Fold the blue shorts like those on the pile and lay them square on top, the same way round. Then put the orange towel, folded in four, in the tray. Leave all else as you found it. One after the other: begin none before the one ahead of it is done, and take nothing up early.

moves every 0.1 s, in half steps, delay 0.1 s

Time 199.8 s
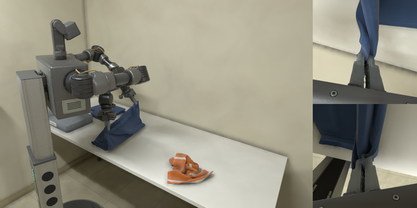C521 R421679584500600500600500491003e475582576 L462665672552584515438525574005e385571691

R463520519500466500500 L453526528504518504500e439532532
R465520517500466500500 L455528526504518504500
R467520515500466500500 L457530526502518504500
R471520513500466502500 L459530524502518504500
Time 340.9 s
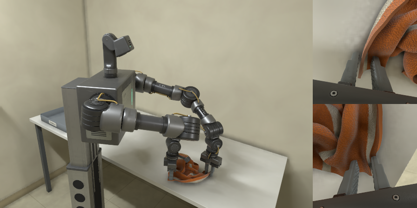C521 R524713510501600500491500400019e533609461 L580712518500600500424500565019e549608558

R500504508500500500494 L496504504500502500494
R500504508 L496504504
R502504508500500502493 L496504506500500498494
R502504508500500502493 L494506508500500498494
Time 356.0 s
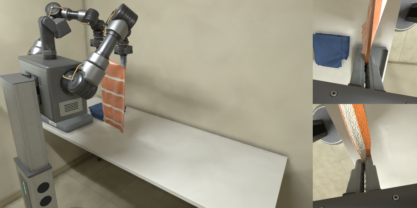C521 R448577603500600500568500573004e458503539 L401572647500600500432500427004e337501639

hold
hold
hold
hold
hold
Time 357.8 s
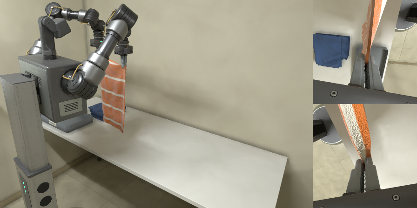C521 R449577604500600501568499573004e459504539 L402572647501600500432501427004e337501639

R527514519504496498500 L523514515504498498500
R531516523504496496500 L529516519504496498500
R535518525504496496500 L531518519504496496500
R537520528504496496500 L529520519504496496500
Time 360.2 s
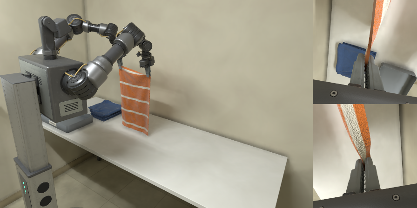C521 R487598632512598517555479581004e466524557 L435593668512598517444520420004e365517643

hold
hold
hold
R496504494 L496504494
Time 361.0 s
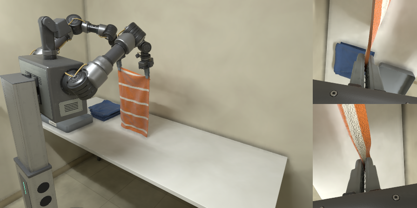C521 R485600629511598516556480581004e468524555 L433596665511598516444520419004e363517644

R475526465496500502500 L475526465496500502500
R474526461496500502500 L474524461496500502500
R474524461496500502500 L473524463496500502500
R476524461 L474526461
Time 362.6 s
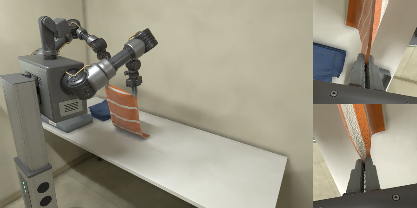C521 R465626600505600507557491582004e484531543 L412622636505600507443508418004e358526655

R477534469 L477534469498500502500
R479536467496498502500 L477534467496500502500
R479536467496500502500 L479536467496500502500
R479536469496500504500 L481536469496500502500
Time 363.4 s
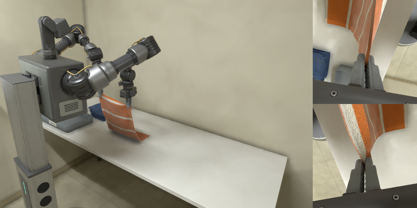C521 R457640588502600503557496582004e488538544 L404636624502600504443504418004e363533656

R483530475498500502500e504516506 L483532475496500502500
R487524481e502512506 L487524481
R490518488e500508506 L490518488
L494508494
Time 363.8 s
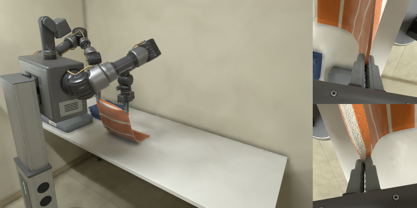C521 R454646583501600502557498582004e488542546 L401642620501600502443502418004e367537657

R498502496
hold
hold
hold
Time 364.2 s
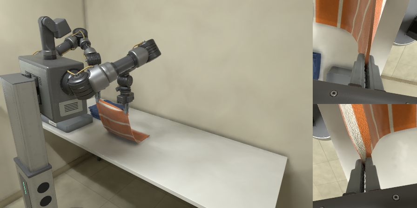C521 R453647583501600502557498582004e488542546 L400643619501600502443502418004e367538657

R500500500
hold
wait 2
R498498498498500502500 L500498498498500502500
R498496496496500504500 L498496496496500504500
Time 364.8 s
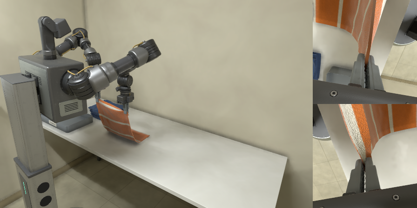C521 R453647583501600502557498582004e488542546 L400642619501600502443502418004e367538657

R496492496494498504500 L496494494494500504500
R494490494494498504500 L494490492494500504500
R492488492492500506500 L492488492492500506500e492490500
R492488490490500506500 L492488490492500506500
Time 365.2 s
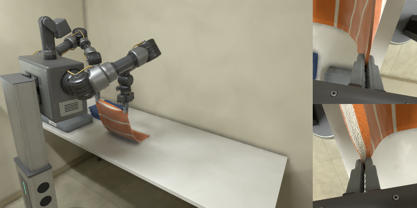C521 R453646582499600498556502583004e488542546 L400641618499600498443498418004e366538658

R494488490490500506500 L494488490492500506500
R494488490490500508500 L494488490490500506500
R494488490490500508500 L494488492490500508500
R494488490490500506500 L492488492490500508500
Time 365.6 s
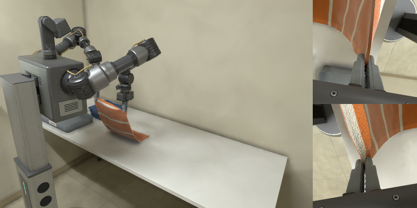C521 R451643580494600492556510582004e488541545 L398639616495600492443490418004e364537658

R492486490492500506500 L492488490492500506500
R492486490492500506500 L492486490492500506500
R492488490490500508500 L492486490492500506500
R494488490490500508500 L494486490490500506500
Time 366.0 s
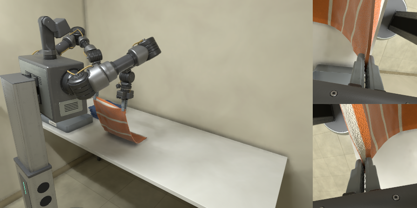C521 R450641578490599486556517581004e488540545 L397636614490598486444483419004e362536659

R494488490490500506500 L494488490490500506500
R494488492490500506500 L494488490490500508500
R492488492492500506500 L492488490492500508500
R494488492492500506500 L494490492492500506500
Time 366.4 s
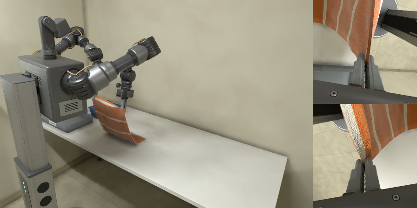C521 R449638576486597479555525580004e488539545 L396634612486597479445475420004e361536660

R496490492494500504500 L496492494494500504500
R496494494494500504500 L496494496
L498496498498500502500
hold
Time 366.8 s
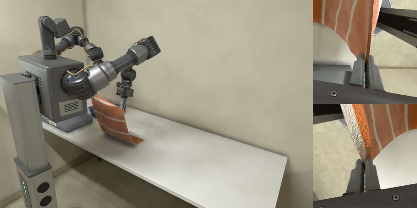C521 R448636575483595475554530578004e488539545 L395632611483595475446470422004e360536660

hold
hold
hold
hold
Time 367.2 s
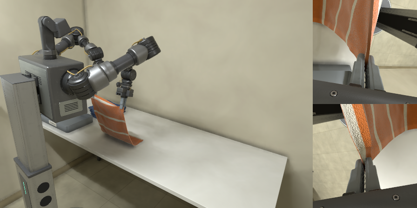C521 R448636575482595474554531578004e488539545 L395632611482595474446469422004e360536660

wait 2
R498494496 L496496496
R494488492 L494490492
R491482486498500502500 L491482486498500502500
R489478482496500504500 L489476484496500502500
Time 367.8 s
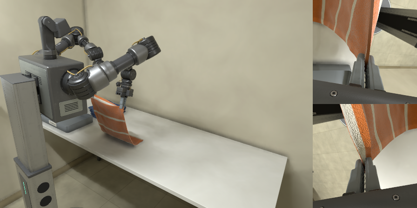C521 R447635574482595474554531578004e488537544 L394631610482595474446469422004e359535660

R487472481494500504500 L487472481494500504500
R487470481494500504500 L487470481
R489468484494500504500 L489468484496500504500e488478494
R491468486496500504500 L490468488496500504500e486478493
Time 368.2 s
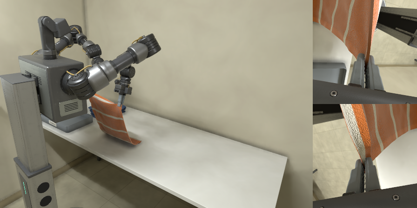C521 R444629570480594471553535577004e488534541 L391625606480594472447465423004e357532659

R492466490496500504500 L492466490494500504500e484482495
R494466492494500504500 L494466490494500504500
R496464496 L498464496
R498464498496500502500 L500464500498500502500
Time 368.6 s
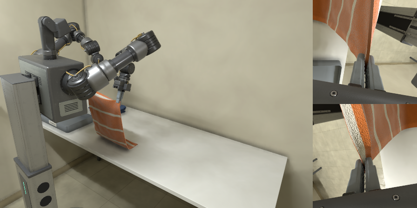C521 R443623568478592469553538576004e487531539 L390619604478592469448462424004e354529659

R500462500 L500462500498500502500
R500462500e486472489 L500462498
R500468500e486472489 L500468500
R502474502 L500474502
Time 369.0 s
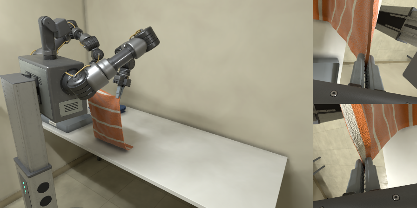C521 R443616568477592467552540575004e485526536 L390611604477592467448460424004e352525657

R506478508502500498500 L506480508502500498500
R511482516506500496500 L511482516506500496500
R515486525508500494500 L517484525508500494500
R519488529508500494500 L519488529508500494500
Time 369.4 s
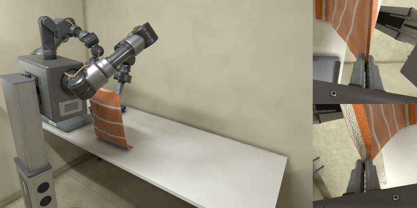C521 R444611570479593469553537576004e483522535 L391606606478593469447462424004e350522656

R521492531506500494500 L521492533508500494500
R523494533506500496500 L521494533508500496500e503484486
R519496529506500496500 L519496527506500496500e502488488
R515498521 L513498521e502492494
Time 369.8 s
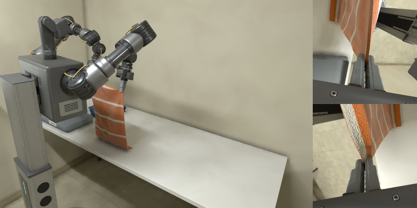C521 R448609576482595474554532578004e481521536 L396604612482595474446469422004e349519654

R508500508502500498500 L508500510502500498500
R502500502
hold
hold
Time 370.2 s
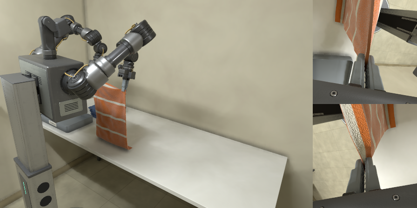C521 R450609579483596476554530578004e480520537 L398604615483596476446471421004e350518653

L500498500
hold
hold
hold
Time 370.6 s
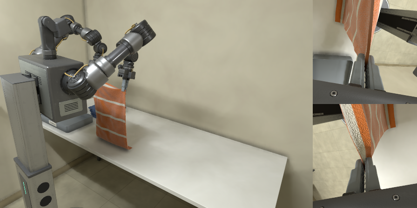C521 R450609579483596476554530578004e480520537 L398604615483596476446471421004e350518653

hold
hold
hold
hold
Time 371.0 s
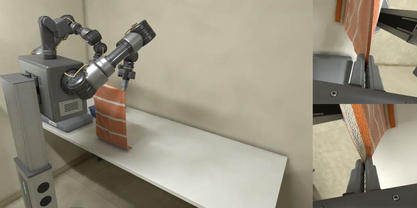C521 R450609578483596476554530578004e480520537 L398604615483596476446471421004e350518653

hold
hold
hold
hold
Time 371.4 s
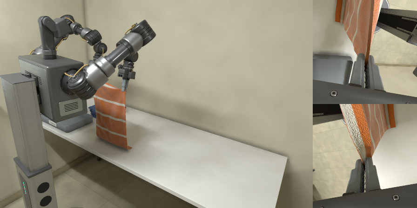C521 R450609578483596476554530578004e480520537 L398604615483596476446471421004e350518653

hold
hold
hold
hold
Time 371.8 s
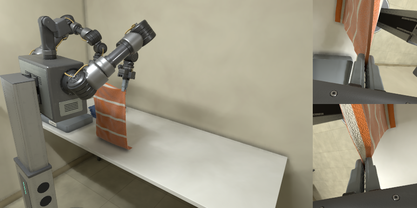C521 R450609578483596476554530578004e480520537 L398604615483596476446471421004e350518653

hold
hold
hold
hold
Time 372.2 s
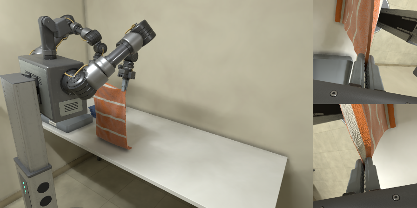C521 R450609578483596476554530578004e480520537 L398604615483596476446471421004e350518653

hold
R500496500 L500496498
R498490500 L500492498
R498484498 L498484498
R498480498 L498480498
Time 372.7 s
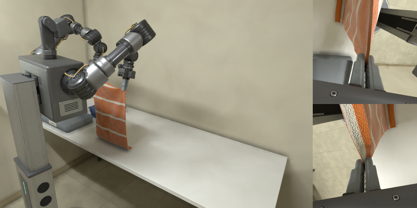C521 R450608579483596476554530578004e480520537 L398603615483596476446471421004e350518653

R498478498 L498478498
R498476496 L498476496498500500500
R498476496498500500500 L498474498
R498474498 L498474498
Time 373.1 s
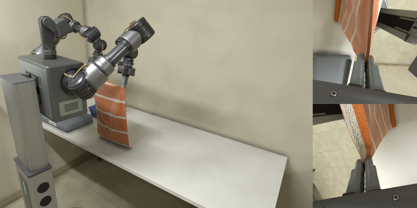C521 R450602578483596476555530578004e478516535 L397598614483595475446470422004e347515651

R498476498 L498476498500500502500
R498478498 L498480498
R500484498500500502500 L498484498
R500488498 L500488498
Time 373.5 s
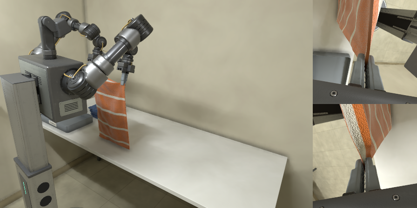C521 R450598578483595475554530578004e477514533 L397594614483595475446470422004e346513650

hold
L500498500
hold
hold
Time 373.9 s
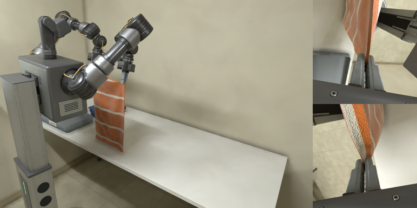C521 R450597578482595475554531578004e477514533 L397593614483595475446470422004e346512649

hold
hold
hold
hold
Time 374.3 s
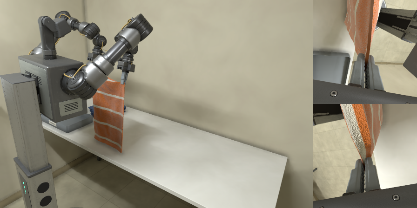C521 R450597577482595475554531578004e477514533 L397593614483595475446470422004e346512649

hold
hold
hold
hold
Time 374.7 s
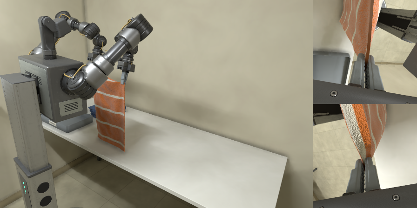C521 R450597578482595475554531578004e477514533 L397593614483595475446470422004e346512649

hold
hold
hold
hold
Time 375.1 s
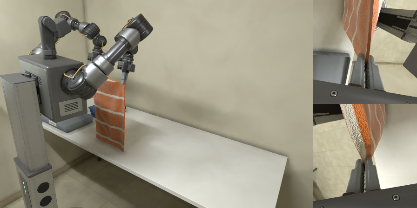C521 R450597578482595475554531578004e477514533 L397593614482595475446470422004e346512649

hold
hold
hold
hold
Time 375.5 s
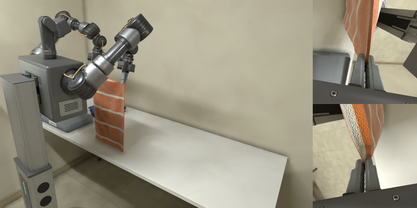C521 R450597578482595475554531578004e477514533 L397593614482595475446470422004e346512649

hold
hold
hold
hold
